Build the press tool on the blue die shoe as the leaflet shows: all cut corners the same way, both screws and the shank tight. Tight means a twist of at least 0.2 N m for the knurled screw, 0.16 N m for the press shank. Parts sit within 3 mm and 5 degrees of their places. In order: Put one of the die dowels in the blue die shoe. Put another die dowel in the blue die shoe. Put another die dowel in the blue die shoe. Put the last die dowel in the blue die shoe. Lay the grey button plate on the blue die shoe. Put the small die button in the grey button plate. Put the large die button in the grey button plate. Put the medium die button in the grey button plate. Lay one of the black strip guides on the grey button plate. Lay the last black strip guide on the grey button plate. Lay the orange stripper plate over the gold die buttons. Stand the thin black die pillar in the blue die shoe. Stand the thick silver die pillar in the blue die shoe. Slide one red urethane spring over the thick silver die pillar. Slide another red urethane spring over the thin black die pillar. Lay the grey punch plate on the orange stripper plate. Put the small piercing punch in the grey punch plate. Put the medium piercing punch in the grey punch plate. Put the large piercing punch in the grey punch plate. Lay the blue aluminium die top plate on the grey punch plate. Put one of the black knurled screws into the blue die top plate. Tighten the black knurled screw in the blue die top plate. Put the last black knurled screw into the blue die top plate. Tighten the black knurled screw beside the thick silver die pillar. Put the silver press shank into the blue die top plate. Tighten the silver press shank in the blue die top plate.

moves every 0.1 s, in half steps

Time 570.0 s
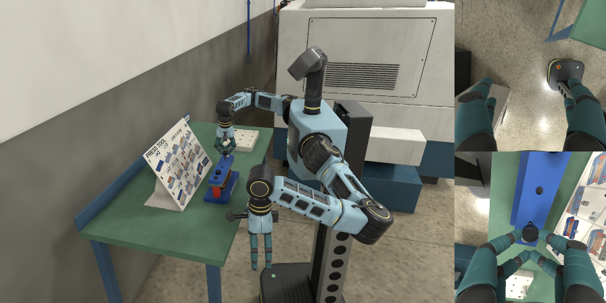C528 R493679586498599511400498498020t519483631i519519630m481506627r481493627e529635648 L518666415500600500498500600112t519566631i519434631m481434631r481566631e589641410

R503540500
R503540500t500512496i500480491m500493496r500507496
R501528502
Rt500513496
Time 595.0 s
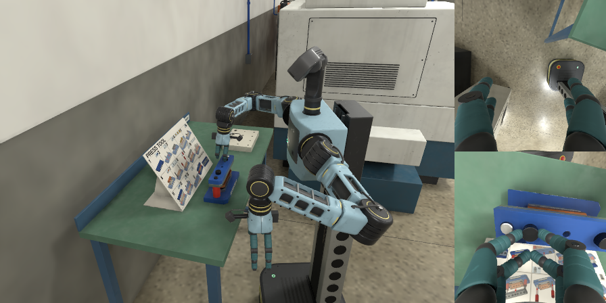C528 R488687583490599502488500401020t518482631i519518631m481506626r481494626e531640649 L518666415500600500498500600112t519566631i519434631m481434631r481566631e589641410

hold
hold
R503498500500498500500t500507498i500489496m500497499r500503499
R502496499500488500500t499500500i500501500m500501500r500501500e500492500
R504494495500450503500t500498500i500502500m500502500r500498500
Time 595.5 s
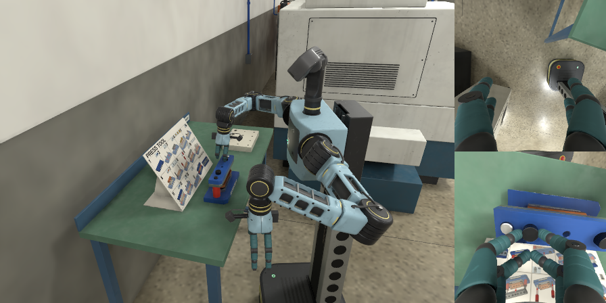C528 R488687583490599501489500401021t518481631i519519631m481507627r481494627e531640649 L518666415500600500498500600112t519566631i519434631m481434631r481566631e589641410

R506492488498406504500t500496500i500504500m500504500r500496500
R508494484498374507500r500496500
R511494484498362507500m500503500
R515496486495358506500m500507502r500492502
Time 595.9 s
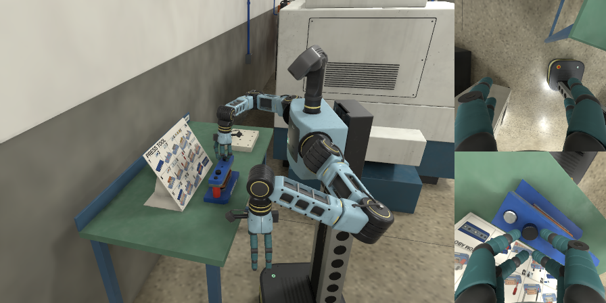C528 R489686580489599494549500413028t518478631i519522631m481510627r481490627e533639650 L519666415500600500498500600112t519566631i519434631m481434631r481566631e589640410

R517498489494356505500m500509503r500490503
R520498493494356505500m500509503r500490503
R519500495494356502500m500507503e502496503
R520500500496358501500m500505502r500496502
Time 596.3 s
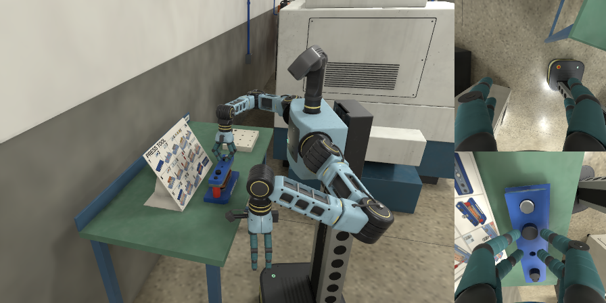C528 R492685578496599483597500477029t518477631i519523631m481520630r481480630e535639652 L518666415500600500498500600112t519566631i519434631m481434631r481566631e589640410

R520500503498358501500r500497501
R519498505500356500500
R520498510500356500500
R518498514500356500500
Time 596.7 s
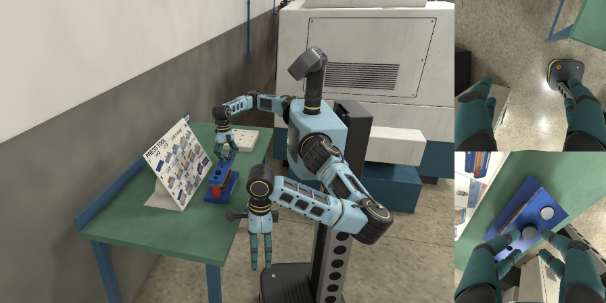C528 R495685579510598485583500556029t518477631i519523631m481522631r481478631e532639650 L518666415500600500498500600112t519566631i519434631m481434631r481566631e589641410

R515500516500358500500
R511500517500356500500
R507500520500356500500e477498480
R503498520500356500500e481492485
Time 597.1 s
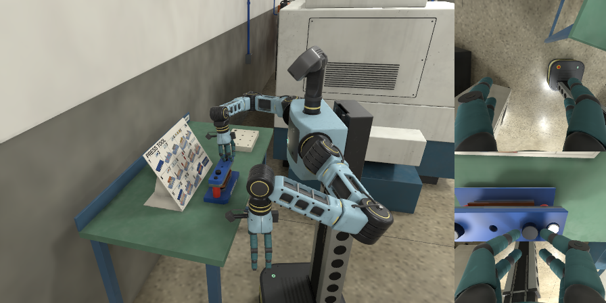C528 R497685582518598497514500599029t518477631i519523631m481522631r481477631e529640647 L518666415500600500498500600112t519566631i519434631m481434631r481566631e589641410

R499498521500358500500
R495498519500358500500
R491500517500358500500
R488502514500356500500e492476496
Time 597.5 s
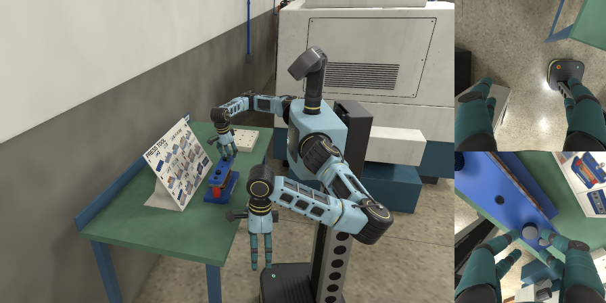C528 R496685585514598511437500577029t518477631i519523631m481522631r481477631e527639645 L518666415500600500498500600112t519566631i519434631m481434631r481566631e589641410

R486502511500356500500
R484504509501356502500
R485504507500364500500
R490502503500404500500
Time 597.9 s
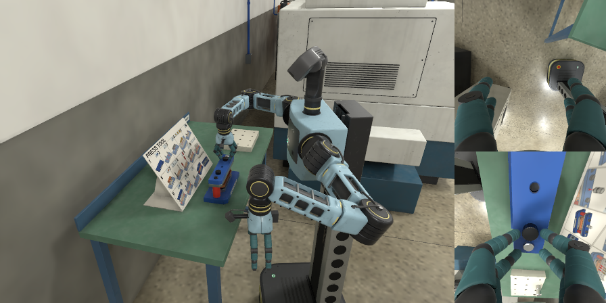C528 R493686587501598518400500505029t518477631i519523631m481522631r481477631e527636646 L518666415500600500498500600112t519566631i519434631m481434631r481566631e589641410

R496502501500448500500
hold
R501500502
hold
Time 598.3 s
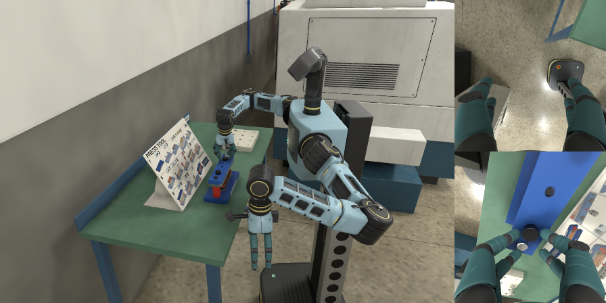C528 R492686587497598517402500483029t518477631i519523631m481522631r481477631e527636646 L518666415500600500498500600112t519566631i519434631m481434631r481566631e589641410

hold
R502500503500502500500t500505500i500495500m500495500r500505500
hold
R501500502500504500500t500505500i500495500m500495500
R503498500500504500500t500501500i500498500m500499500r500501500
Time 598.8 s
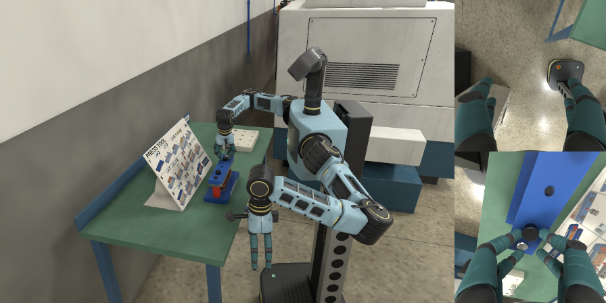C528 R492686587497598518401500484023t518481632i519520632m481518631r481482631e527636646 L518666415500600500498500600112t519566631i519434631m481434631r481566631e589641410

R503498500500506500500t500510496i500484494m500486495r500513495
R504500502500512500500t500519491i500472486m500474487r500526487
R508500501500548500500t500522490i500468483m500471484r500528485
R514498499500588500500t501519491i500471485m500483490r500517491
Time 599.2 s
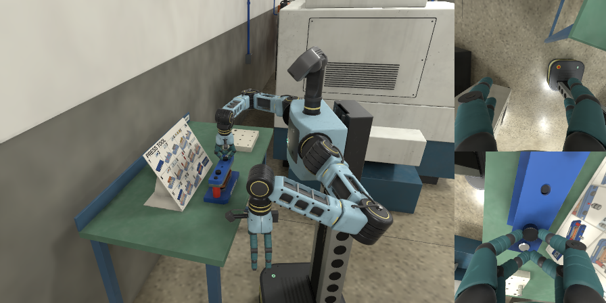C528 R493686587500598518400500499019t518483630i519518631m481505626r481494626e527636646 L518666415500600500498500600112t519566631i519434631m481434631r481566631e589641410

R519498498500620500500t501517493i500473487m500488493r500512494
R519498495500632500500t500516493i500474487m500489494r500511494e496502495
R517498492500636500500t500515494i500475489m500490495r500510495
R516498488500638500500
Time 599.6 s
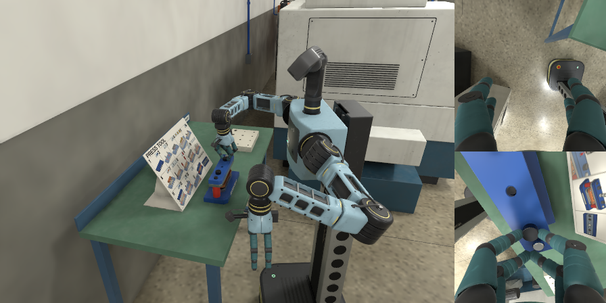C528 R496686586512598513426500568019t518483630i519518631m481505626r481494626e526637645 L518666415500600500498500600112t519566631i519434631m481434631r481566631e589641410

R512498486500638500500i500476489m500491495
R509498486500638500500t500515494r500509495
R505498484500636500500
R502500483501636502500e517498515
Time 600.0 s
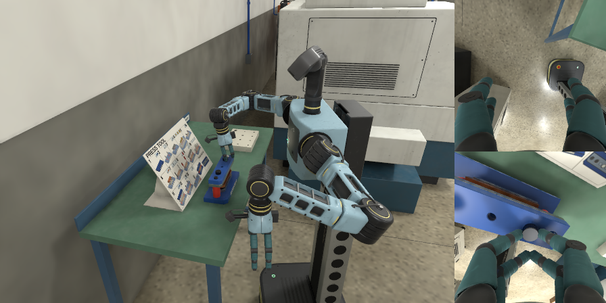C528 R497686583518598503487500599019t518483630i519518631m481505626r481494626e528638646 L518666415500600500498500600112t519566631i519434631m481434631r481566631e589640410

R498500484500636503500e519492518
R496498485500638503500
R493498488498638501500
R489498488499638498500
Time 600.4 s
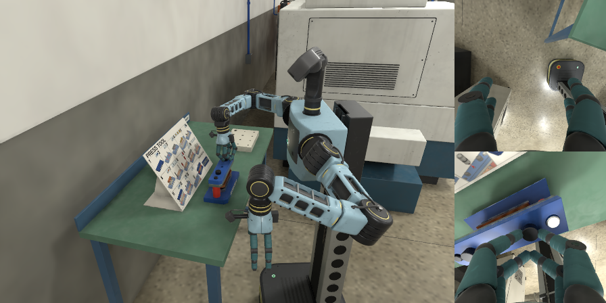C528 R496686579513598488569500572019t518482630i519518631m481505626r481494626e531637649 L518666415500600500498500600112t519566631i519434631m481434631r481566631e589641410

R487498493499636498500
R486498495500636500500
R484498499500636503500
R486498501500630503500
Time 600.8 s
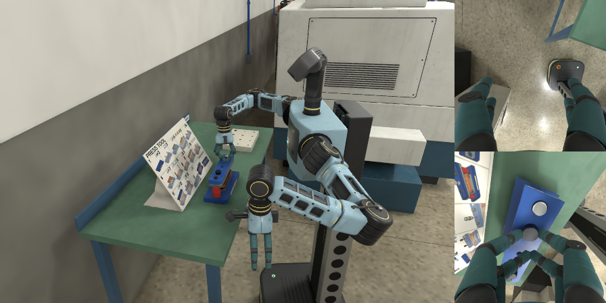C528 R493686578500598482600500502019t518483630i519518631m481505626r481494626e534637651 L518666415500600500498500600112t519566631i519434631m481434631r481566631e589641410

R490498503498594501500
hold
R501498502500518500500
hold
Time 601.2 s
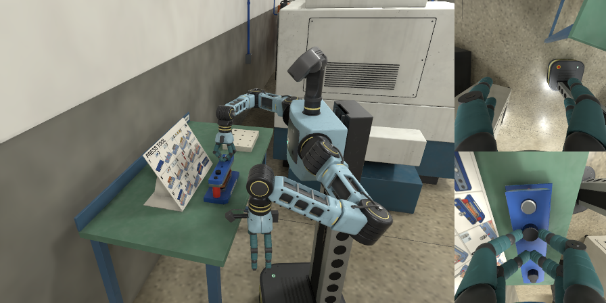C528 R491686578495598483596500471019t518482630i519518631m481505626r481494626e535637652 L518666415500600500498500600112t519566631i519434631m481434631r481566631e589641410

hold
hold
R501498502500514500500t500520491i500468483m500483490r500517490
R500498503500528500500t500522490i500467481m500481488r500519489
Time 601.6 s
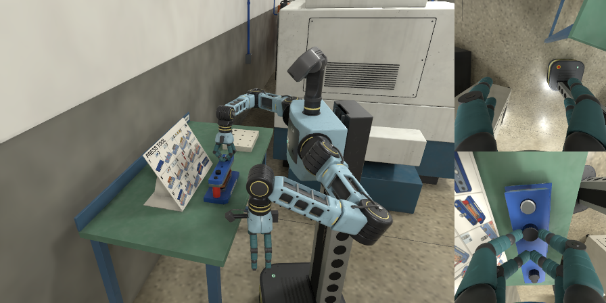C528 R491687578494598483595500469019t518483630i519518631m481505626r481494626e535637652 L518666415500600500498500600112t519566631i519434631m481434631r481566631e589641410

R498498504500538500500i500466481
R498498504500540500500
R500498503500530500500
hold
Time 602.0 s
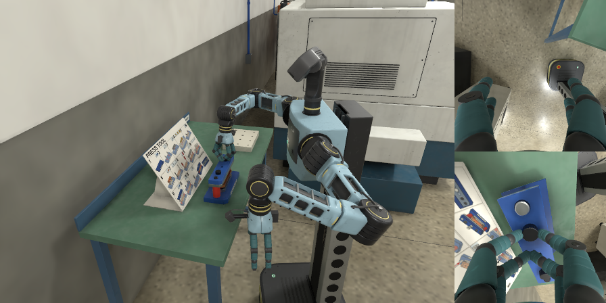C528 R491687579491598484586500449019t518483630i519518631m481505626r481495626e535638652 L518666415500600500498500600112t519566631i519434631m481434631r481566631e589641410

hold
Rt501521490i500467482m500482489r500517489
hold
hold
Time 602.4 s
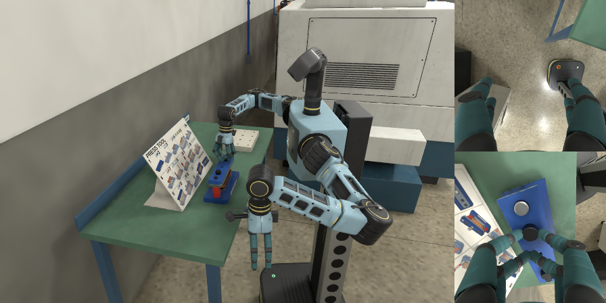C528 R490687578491598485585500448019t519483630i519518631m481505626r481495626e535638652 L518666415500600500498500600112t519566631i519434631m481434631r481566631e589641410

R502498503500514500500e500492500
R501498504500528500500
R499498506500540500500
R499498506500540500500
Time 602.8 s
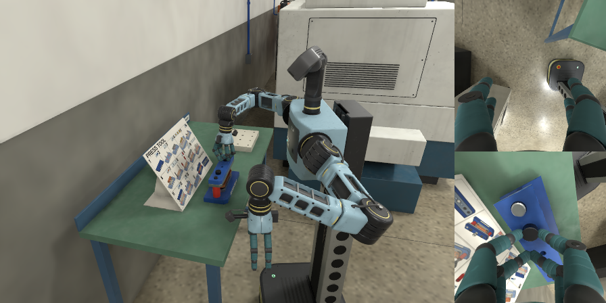C528 R490687579489598486576500435019t519483630i519518631m481505626r481495626e535637652 L518666415500600500498500600112t519566631i519434631m481434631r481566631e589641410

R501498504500530500500
hold
hold
hold
hold
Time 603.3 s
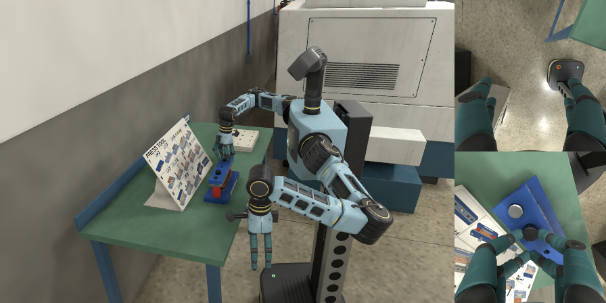C528 R490687579487598487570500428019t519483630i519518631m481505626r481495626e535637652 L518666415500600500498500600112t519566631i519434631m481434631r481566631e589641410

R502498503500514500500
R501498504500528500500
R499498506500538500500
R499498506500540500500
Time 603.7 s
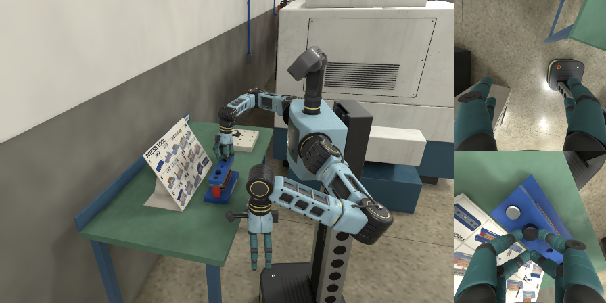C528 R489687580486598489561500421019t518483630i519518631m481505626r481495626e535637652 L518666415500600500498500600112t519566631i519434631m481434631r481566631e589641410

R499498506500530500500t500522490i501466481m500481488r500518489
R501498504500518500500
R502498503
hold
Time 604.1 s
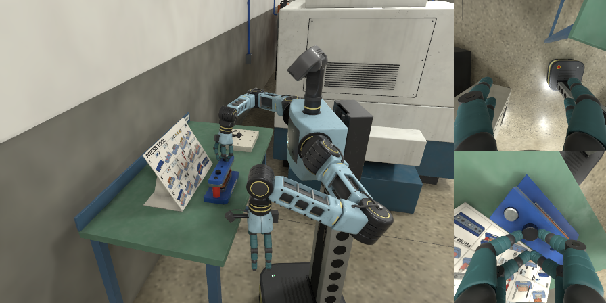C528 R489687580485598491550500414019t517483630i519518631m481505626r481495626e535637652 L518666415500600500498500600112t519566631i519434631m481434631r481566631e589641410

hold
R502498503500512500500
R501498504500520500500
R502498506500528500500
R502498506501528502500
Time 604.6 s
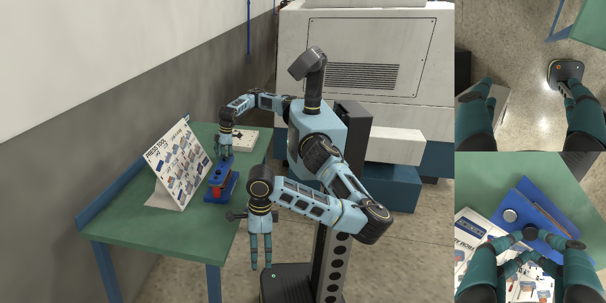C528 R489687580484598492543499410019t517483630i519518631m481505626r481495626e535637652 L518666415500600500498500600112t519566631i519434631m481434631r481566631e589641410

R501498504501522502500
hold
hold
hold
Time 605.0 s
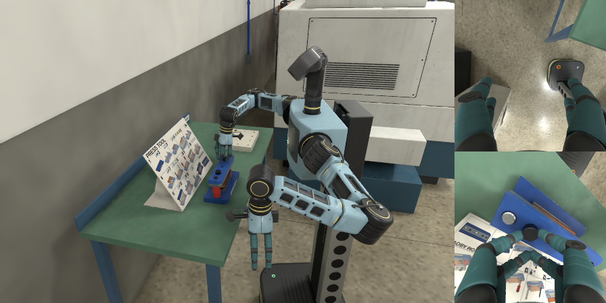C528 R489687581483598494535500406019t517483630i519518631m481505626r481495626e534637651 L518666415500600500498500600112t519566631i519434631m481434631r481566631e589641410

R502498503500514500500t502521490i499467481m500482488
R501498504500524500500
R502498506500532500500
R502498506500534500500
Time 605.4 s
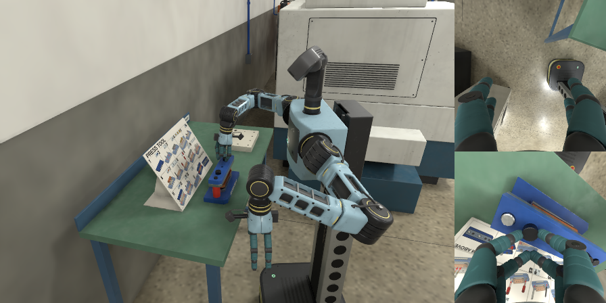C528 R488687581483598495526500403019t518483630i519518631m481505626r481495626e534637651 L518666415500600500498500600112t519566631i519434631m481434631r481566631e589641410

R501498504500524500500
R502498503500514500500t501522490i499466481m500481488
hold
hold
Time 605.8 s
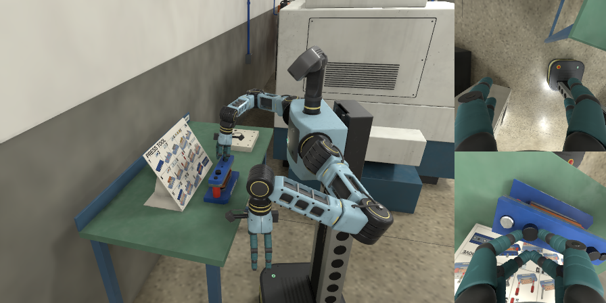C528 R488687582482598497516500401019t518483630i519518631m481505626r481495626e534638651 L518666415500600500498500600112t519566631i519434631m481434631r481566631e589641410

hold
Ri499467481
Ri499467481
Ri499467481
R504496502i499467481
Ri499467481
Ri499467481
Ri499467481
Ri498467481m500482488
Ri498467481
R504498502500508500500t501521490i498467481
R502498503500518500500i498467481
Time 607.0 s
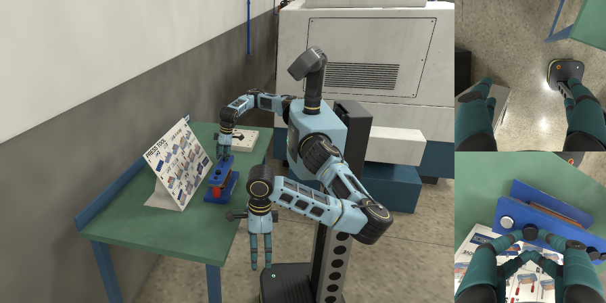C528 R488687582482598497515500401019t518483630i519518631m481505626r481495626e534638651 L518666415500600500498500600112t519566631i519434631m481434631r481566631e589641410

R504496505500528500500i498467481
R502496506500534500500t501522490i498466481m500481488
R504496505500530500500i498466481
Ri498466480
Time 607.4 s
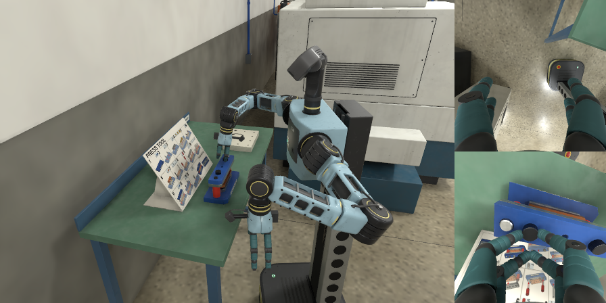C528 R488687582482598500499500400019t517483630i519518631m481505626r481495626e533638650 L518666415500600500498500600112t519566631i519434631m481434631r481566631e589641410

Ri498467481
Ri498467481
Ri498467481
Ri498467481
Ri498467481m500482488
Ri498467481
Ri498467481
Ri498467481
Ri498467481
Ri498467481
Ri497467481
Ri497467481
Ri497467481
Rt501516493i498474487m500486492r500514492
R503494500t500506498i499491497m500495498r500505498
Rt500499500i500501500m500501500r500499500
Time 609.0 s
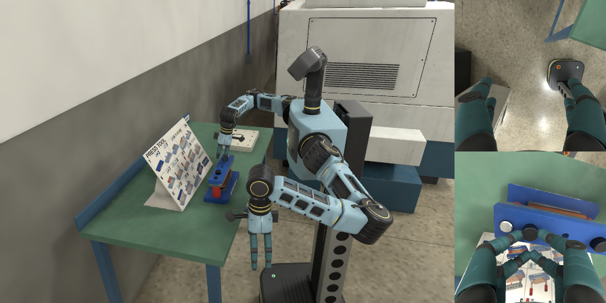C528 R489686582482598501496500400020t517482630i519518631m481506627r481494627e533638650 L518666415500600500498500600112t519566631i519434631m481434631r481566631e589641410

R503492500t500497500i500503500m500503500r500497500
R502490503t500496500i500505500m500505500r500495500e499492498
R503472510502496499500t501490500i500510500m500515503r500485503e502482503
R504456522502488499500i500508500m500517503r500484503
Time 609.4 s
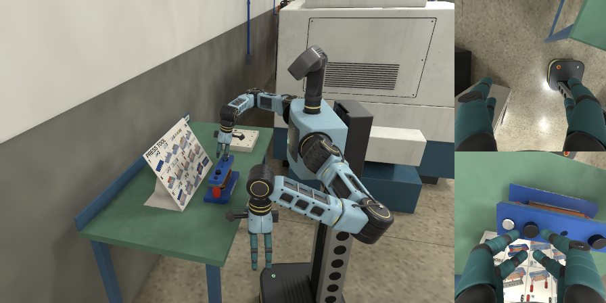C528 R489684583482598501497501400035t518474631i519525631m481515628r481485628e533637650 L518666415500600500498500600112t519566631i519434631m481434631r481566631e589640410

R507458542502476496500t501495500i500505500m500515503r500485503
R510474563504464495500t501500500m500510502r500491502
R511490577505456494500r500494501
R510498583506452495500r500497501
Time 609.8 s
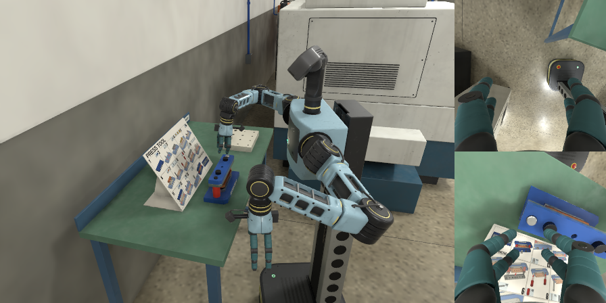C528 R490679593485599499517502402040t519472631i519528631m481527631r481474630e540634655 L518666415500600500498500600112t519566631i519434631m481434631r481566631e589640410

R510500583506452495500
R512502582506452495500
R512504582505452496500m500501500
R512504582505452496500
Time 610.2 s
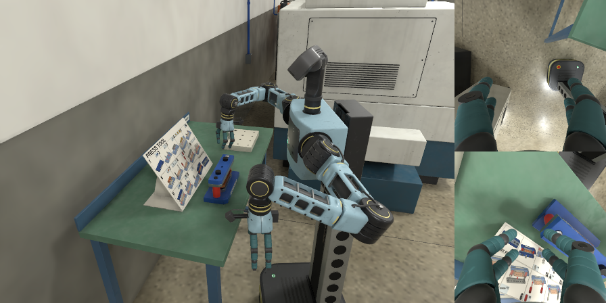C528 R491680605487599498541504409040t519472631i519528631m481527631r481472631e552632660 L518666415500600500498500600112t519566631i519434631m481434631r481566631e589640410

R510506583505452496500
R510508583504452495500
R512510582504452495500
R512508582504452495500
